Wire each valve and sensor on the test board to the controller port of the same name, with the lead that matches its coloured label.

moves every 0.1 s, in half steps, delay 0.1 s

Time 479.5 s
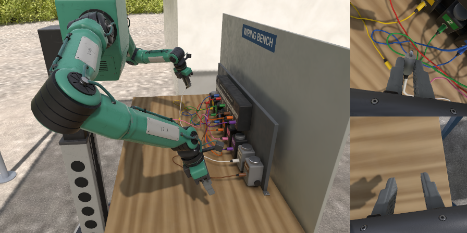C526 R527650418542591503507500400036e446547364 L518627617533591526562500422015e431592664

L497470398500528500500
L501492392500528500500
L505514392498528500500
L509532396498528500500
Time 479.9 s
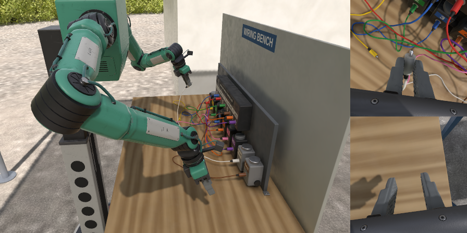C526 R527650418542591503507500400036e446547364 L518620595538590519545500411015e444600654

L515544401498526500500e540532445
L526548406500526500500e542526445
L540544412500526500500e544522443
L557536422498524500500e552514445
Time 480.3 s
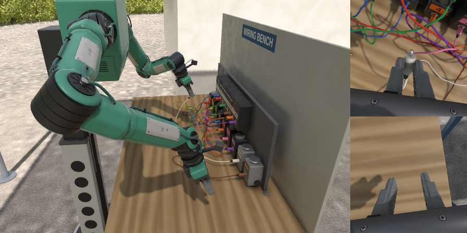C526 R527650418542591503507500400036e446547364 L522629573541591511526500403015e453608641

L573528435498520500500
L581520457498516500500
L582514475498512500500
L575514491
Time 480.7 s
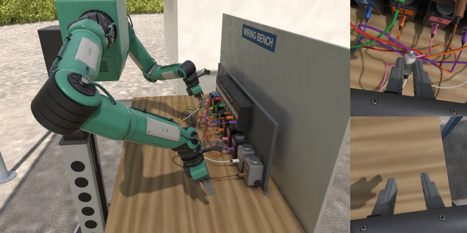C526 R527650417542591503507500400036e446547364 L537636558542591505511501401015e464610630

L568516501
L558516506
L546512505500502498500
L524508504
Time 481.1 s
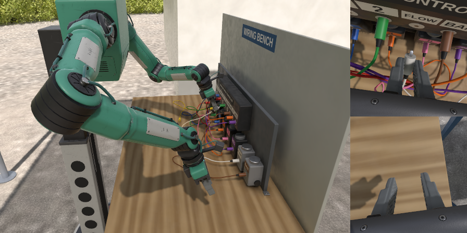C526 R527650418542591503507500400036e446547364 L553640556542591503508500400015e472608625

hold
L498498504
hold
hold
